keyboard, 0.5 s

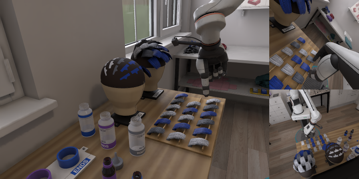R 281 313 698, 7 98 -19, 39 15 91, 26, tips 21 33 176, 22 100 178, 9 62 105, -14 57 94, -30 55 85. Base. Camera 449, -2 39 92, 100 4 0

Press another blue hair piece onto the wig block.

> d11 f57 s17 i3 e4 l11 x1
